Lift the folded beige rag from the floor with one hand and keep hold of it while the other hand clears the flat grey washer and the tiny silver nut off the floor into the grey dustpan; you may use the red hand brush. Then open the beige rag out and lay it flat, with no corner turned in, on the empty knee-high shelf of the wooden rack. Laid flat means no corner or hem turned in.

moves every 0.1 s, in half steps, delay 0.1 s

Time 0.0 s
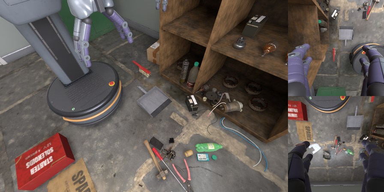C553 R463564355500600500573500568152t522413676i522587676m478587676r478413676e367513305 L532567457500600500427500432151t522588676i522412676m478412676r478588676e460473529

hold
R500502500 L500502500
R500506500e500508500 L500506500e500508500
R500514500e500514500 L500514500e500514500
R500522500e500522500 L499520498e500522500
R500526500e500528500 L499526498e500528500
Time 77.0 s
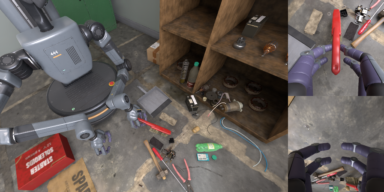C553 R419726321517599500498500600027t522477656i522523656m478523656r478477656e309621300 L480721359539592491475501403015t523517675i522483675m478465675r478534675e442682470

L564496486498494492500e502500477
L563492497499496494500e494502483
L559486512499498498500e491504495
L550484527e494502511
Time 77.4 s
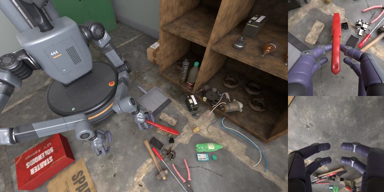C553 R419725321517599500498500600027t522477656i522523656m478523656r478477656e309621300 L494721356545589492480501402015t523517675i522483675m478465675r478534675e442682464

L537486536501502502500e499500522
L523488536501502502500e490502522
L511494519500502500500e488504512
L503496505
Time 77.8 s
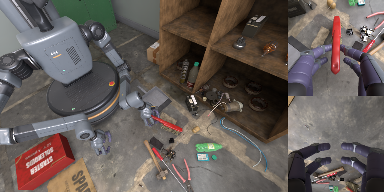C553 R419726321517599500498500600027t522477656i522523656m478523656r478477656e309621300 L503718363543590491479500402015t523517675i522483675m478465675r478534675e440683467

hold
hold
L490500502500500500500e503498507
L479500507501500502500e508496516
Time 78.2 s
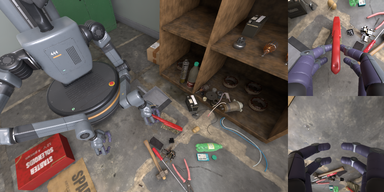C553 R419726321517599500498500600027t522477656i522523656m478523656r478477656e309621300 L503717364543590491479500402015t523517675i522483675m478465675r478534675e439683468

L474498510501502502500
L476498509501502502500
L474500510502502504500
L472500511502502504500
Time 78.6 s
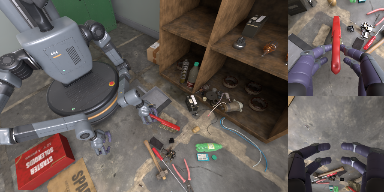C553 R419726321517599500498500600027t522477656i522523656m478523656r478477656e309621300 L498717365542590491478500403015t523517675i522483675m478465675r478534675e439683471

L469498510499502503500e505496520
L467498511500502504500e508494523
L464498512
L460498514502500504500
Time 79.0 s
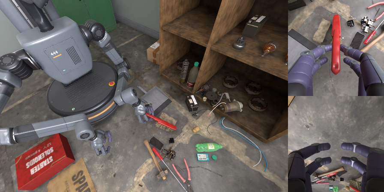C553 R419726321517599500498500600027t522477656i522523656m478523656r478477656e309621300 L491717368539592490476500403015t523517675i522483675m478465675r478534675e439682475

L458498515502502504500e499498521
L458498513502502504500e504496522
L458498513502500504500e496498515
L458498513503500505500e500498515
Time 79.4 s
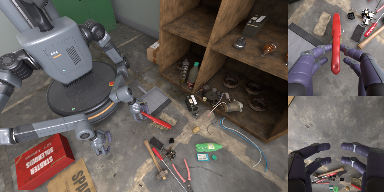C553 R419726321517599500498500600027t522477656i522523656m478523656r478477656e309621300 L482717371537593491475500403015t523517675i522483675m478465675r478534675e438682479

L459500510503500505500e502496514
L458500509501500506500e505496511
L458498509501500506500e502498510
L458498509503498505500e505498506
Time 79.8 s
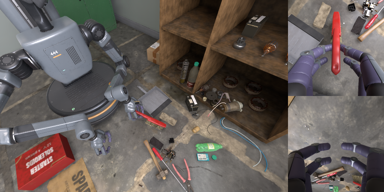C553 R419726321517598500498500600027t522477656i522523656m478523656r478477656e309621300 L472717373533594491475500403015t523517675i522483675m478465675r478534675e438681482

L457498507502498504500e503498505
L457498507502500504500e505496506
L460500508501500506500e501498506
L466498507501498506500e493502503
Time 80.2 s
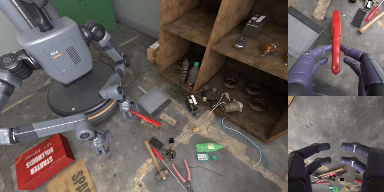C553 R419725321517599500498500600027t522477656i522523656m478523656r478477656e309621300 L462717375531595493476500403015t523517675i522483675m478465675r478534675e439681484

L478500504
hold
hold
hold
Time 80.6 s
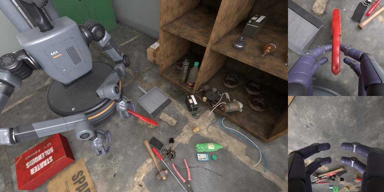C553 R419726321517599500498500600027t522477656i522523656m478523656r478477656e309621300 L457717376529596493476500403015t523517675i522483675m478465675r478534675e438681484

L521508503502504508500
L542518505504508514500e496502502
L556528507507512519500e489504496
L562532511507516521500e505500496
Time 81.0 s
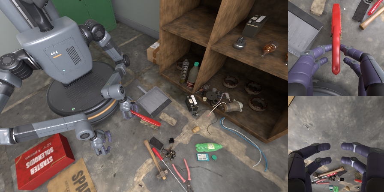C553 R419726321517598500498500600027t522477656i522523656m478523656r478477656e309621300 L463719377522597494472500404015t523517675i522483675m478465675r478534675e438681485

L564532514507518521500e524494500
L564534519507520521500
L564534519507522521500e546482499
L564532519509522520500e555478494
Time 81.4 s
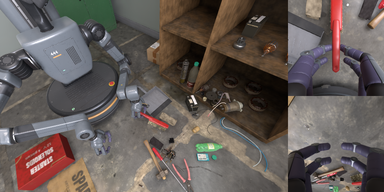C553 R419725321517598500498500600027t522477656i522523656m478523656r478477656e309621300 L476727380506600497458500409015t523517675i522483675m478465675r478534675e441680484

L563528517511522519500e550482483
L559526512511520519500e541486474
L548520509509516515500
L534512506507510510500
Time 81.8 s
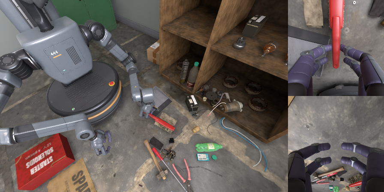C553 R419725321517599500498500600027t522477656i522523656m478523656r478477656e309621300 L489734384492600505444500417015t523517675i522483675m478465675r478534675e452676481

L517506503
L505502502501502502500
L500500500
hold
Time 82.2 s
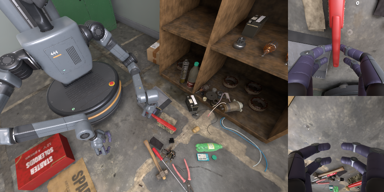C553 R419726321517599500498500600027t522477656i522523656m478523656r478477656e309621300 L493735385490599507441500419015t523517675i522483675m478465675r478534675e455675478

Lm500510501r500489501
Lm500513500r500486499
Lm500518495r500482495
Lm500518494r500482494
Lm500517493r500483493
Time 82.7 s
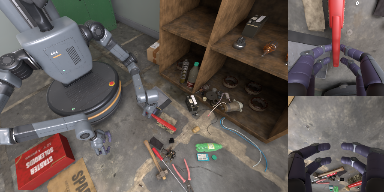C553 R419726321517599500498500600027t522477656i522523656m478523656r478477656e309621300 L492735385490599507441500419015t523517675i522483675m478476675r478521674e455675478

Lm500517493r500483493
hold
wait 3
L499480507499502498500
L498460514497504495500
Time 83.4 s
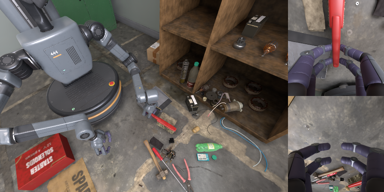C553 R419726321517599500498500600027t522477656i522523656m478523656r478477656e309621300 L492735385490599507441500419015t523517675i522483675m478482672r478518673e455675478

L499454516495504494500
L500458513495504494500
L499472507
hold
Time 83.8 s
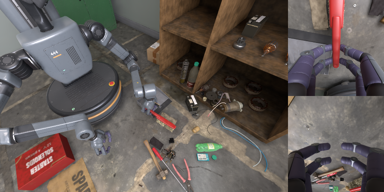C553 R419726321517599500498500600027t522477656i522523656m478523656r478477656e309621300 L492726388495600504439500421015t523517675i522483675m478483672r478518672e455673484

L500498500499500498500
hold
L501494502498500496500
L502478514496500495500
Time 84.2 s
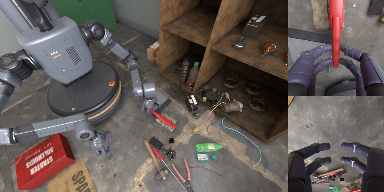C553 R419726321517599500498500600027t522477656i522523656m478523656r478477656e309621300 L492725388495600504438500421015t523517675i522483675m478483672r478518672e455673484

L505462531494502492500
L513458556494506492500e499474569
L520462581495510494500e496464590
L524474595496512495500e486458597
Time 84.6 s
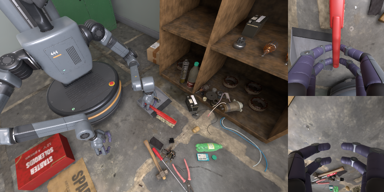C553 R419726321517599500498500600027t522477656i522523656m478523656r478477656e309621300 L494718395499600501437500423015t523517675i522483675m478483672r478518672e454670493

L525484601496514497500
L526486603498514496500
L523488602498512496500
L519490603498512496500
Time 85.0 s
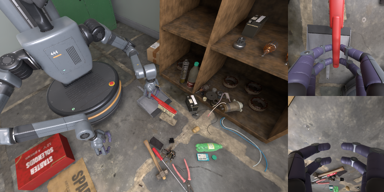C553 R419726321517598500498500600027t522477656i522523656m478523656r478477656e309621300 L499714417501600498429500430015t523517675i522483675m478483672r478518672e449661514

L514494606499510498500
L507496605499508498500
L502498605501506497500
L499498606501506497500
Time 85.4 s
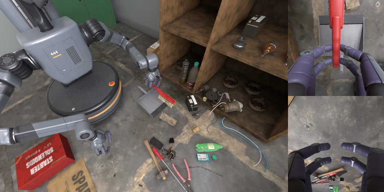C553 R419726321517598500498500600027t522477656i522523656m478523656r478477656e309621300 L502713441502600497423499436015t523517675i522483675m478483672r478518672e434654528

L497500607502506499500
L496500605502504499500
L495500604499504498500e420492508
L486500603e410508491
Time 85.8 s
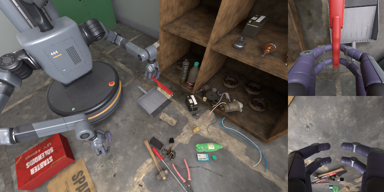C553 R419726321517598500498500600027t522477656i522523656m478523656r478477656e309621300 L501712464502600497421500439015t523517675i522483675m478483672r478518672e416650535

L479502602502502499500e407524475
L472506601e410528463
L464508598e414518463
L456508595500496500500e417510464
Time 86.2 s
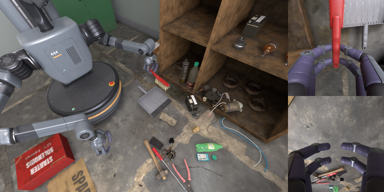C553 R419726321517599500498500600027t522477656i522523656m478523656r478477656e309621300 L497713488502600498419500441015t523517675i522483675m478483672r478518672e396654530

L450510592e422510457
L446510587502496499500e424518445
L442510584502494499500e433508450
L440512585501494502500e441510448
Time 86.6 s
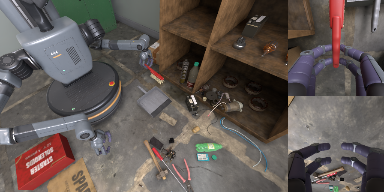C553 R419726321517598500498500600027t522477656i522523656m478523656r478477656e309621300 L486715509502600498421500439015t523517675i522483675m478483672r478518672e378657521

L439512586501494502500e447500456
L439512583500494500500e451490470
L440512585502494499500e460500461
L441518582503496501500e468502464
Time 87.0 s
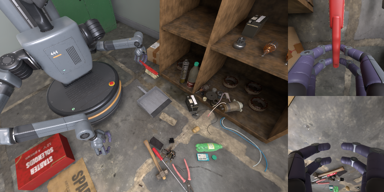C553 R419726321517598500498500600027t522477656i522523656m478523656r478477656e309621300 L472718528501600499424500435015t523517675i522483675m478483672r478518672e365656512

L441526578503496501500
L445542572504494503500
L451556560504496505500
L466558540504498503500
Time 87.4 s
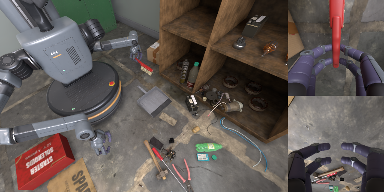C553 R419725321517598500498500600027t522477656i522523656m478523656r478477656e309621300 L459725546499600502426500433015t523517675i522483675m478483671r478518672e359655507

L479550521503498501500
L493538508
L498528501
L502514499
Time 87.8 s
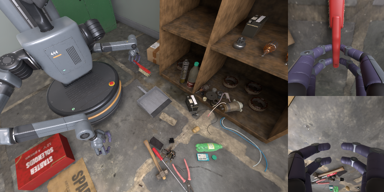C553 R419725321517599500498500600027t522477656i522523656m478523656r478477656e309621300 L454736552496600504427500431015t523517675i522483675m478483672r478518672e359656505

hold
hold
hold
L500500500503500501500t500484493i500526488m500508497r500492497
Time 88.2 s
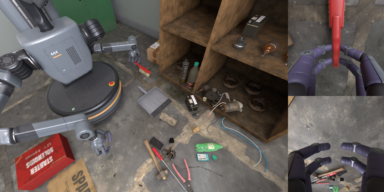C553 R419726321517599500498500600027t522477656i522523656m478523656r478477656e309621300 L454738552497600503427500432015t523517675i522483675m478482672r478518672e359656505

Lt500500499i500501500m500501500r500499500
Lt500501500i500499500m500499500r500501500
L500500500501500502500t500502500i500497500m500497500r500502500
Lt500503500i500497500m500496500r500503500
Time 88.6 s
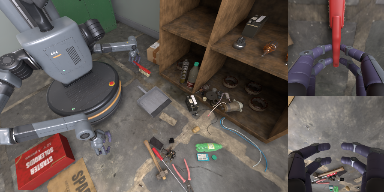C553 R419726321517599500498500600027t522477656i522523656m478523656r478477656e309621300 L454738552497600504427501432019t523519676i522481676m478481673r478520673e359656505

Lt500509500i500492500m500492501r500508501
Lt499509500i500492500m500491502r500509502
Lt499506500m500494503r500506502
Lm500498502r500502501
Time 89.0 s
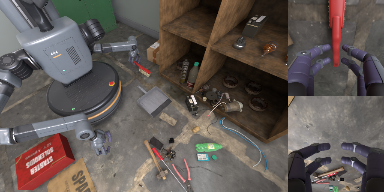C553 R419726321517599500498500600027t522477656i522523656m478523656r478477656e309621300 L454738552497600504427500432035t522528676i522473676m478473674r478528674e359656505

Lr500500501
Lm500500501
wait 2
L500476500t500509500i500491500m500491500r500509500
L501448497t500516500i500484500m500484500r500516500
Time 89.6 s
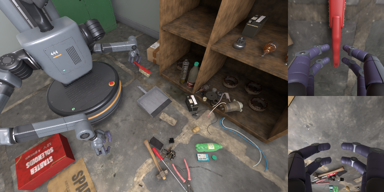C553 R419726321517599500498500600027t522477656i522523656m478523656r478477656e309621300 L454738552496600504427500432038t522529676i522471676m478471676r478529676e359656505

L508426488
L518420472498502501500
L534442445497504499500
L550472422497504499500
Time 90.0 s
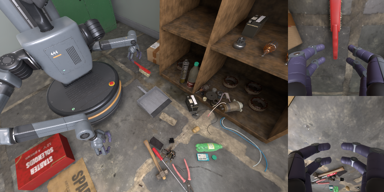C553 R419726321517598500498500600027t522477656i522523656m478523656r478477656e309621300 L457722547497600504426501432068t522544676i522456676m478456676r478544676e357654506

L555490410497504499500
L557492409496504497500e531524505
L557492409496506497500e536524507
L556494408495506498500e542528505
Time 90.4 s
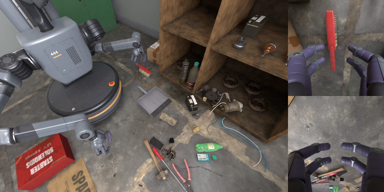C553 R419726321517599500498500600027t522477656i522523656m478523656r478477656e309621300 L469719527499600502424501435069t522544676i522456676m478456676r478544676e363658507

L557496409495504498500
L557494409496504497500
L554492408496506497500
L554494408496506497500
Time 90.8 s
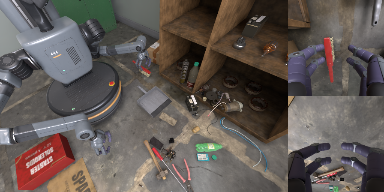C553 R419725321517599500498500600027t522477656i522523656m478523656r478477656e309621300 L482718507500600500422500438069t522544676i522456676m478456676r478544676e373665507

L554496408495504498500
L557496409494504496500e564516514
L554496408493504494500e565504527
L553498409493504494500e563512508
